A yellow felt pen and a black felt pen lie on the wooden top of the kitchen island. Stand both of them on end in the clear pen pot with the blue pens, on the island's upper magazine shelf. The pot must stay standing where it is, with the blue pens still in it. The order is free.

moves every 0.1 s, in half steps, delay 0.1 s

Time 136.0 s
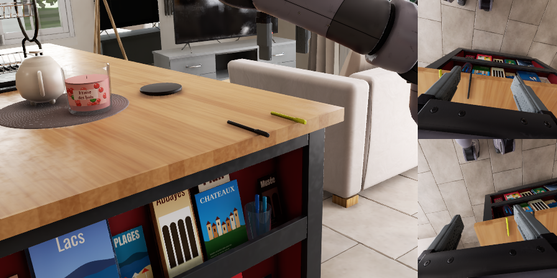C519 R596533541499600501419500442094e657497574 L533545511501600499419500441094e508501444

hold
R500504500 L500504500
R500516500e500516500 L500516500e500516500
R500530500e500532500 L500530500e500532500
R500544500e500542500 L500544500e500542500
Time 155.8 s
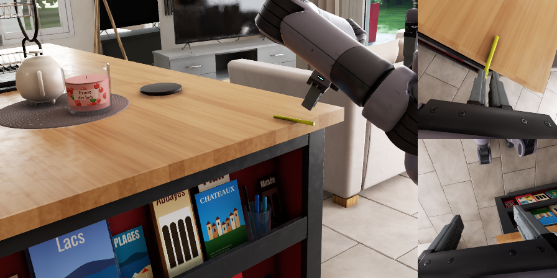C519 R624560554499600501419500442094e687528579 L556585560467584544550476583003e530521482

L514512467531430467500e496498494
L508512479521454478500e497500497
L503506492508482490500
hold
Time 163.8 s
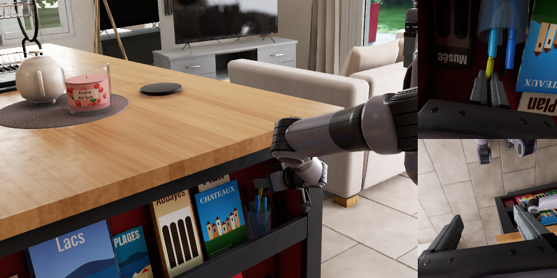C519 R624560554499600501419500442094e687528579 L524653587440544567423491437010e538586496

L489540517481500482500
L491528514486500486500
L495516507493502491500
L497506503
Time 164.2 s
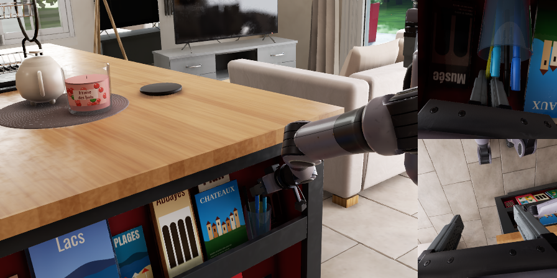C519 R624560554499600501419500442094e687528579 L522660590446558561422492438010e542588497

L497502501498500499500
L502500501
hold
L500500500500500500513
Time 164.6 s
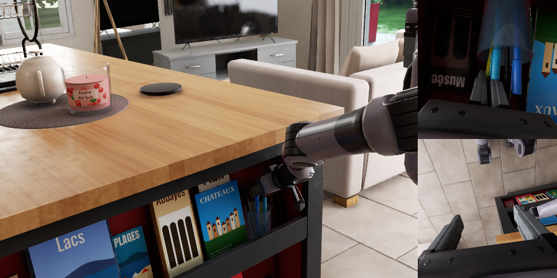C519 R624560554499600501419500442094e687528579 L522661590447560560421493439010e543588497

hold
hold
hold
hold
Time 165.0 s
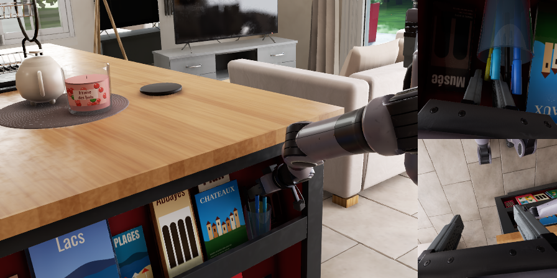C519 R624560554499600501419500442094e687528579 L522661590447560560421493439023e543588497

hold
L501498498
L508492490
L516482480
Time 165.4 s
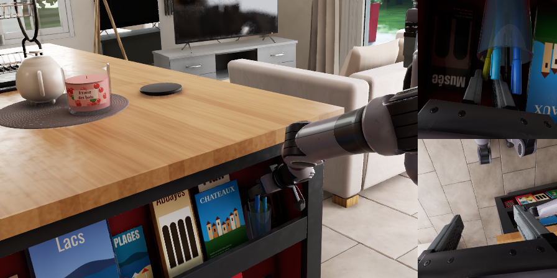C519 R624560554499600501419500442094e687528579 L522661590447560560421493439023e543588497

L530474466e459468489
L540466451e452460485
L547464441e456466481
L551464438e464472482
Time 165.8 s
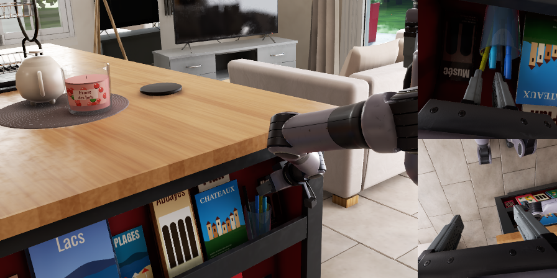C519 R624560554499600501419500442094e687528579 L529654581447560560421493439023e534582495

L553466437
L551470438
L540478451
L527486467
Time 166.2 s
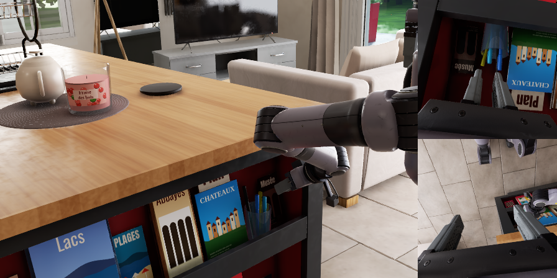C519 R624560554499600501419500442094e687528579 L540647568448560560421493439023e527577490

L514494484e499492502
hold
hold
hold
